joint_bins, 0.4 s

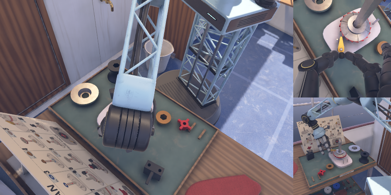R joints -25 65 27 63 141 -87 67, 701 395 112, -14 -49 -86, -98 19 5, 12, tips 0 -20 176, 30 102 173, 0 16 178, -30 97 175. Torso joints 585. Camera 820 709 699, -34 -51 -79, -88 47 7

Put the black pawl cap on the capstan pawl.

129 128 128 129 128 128 128 0 128 126 129 128 125 129 128 130 129 128 128 128 128
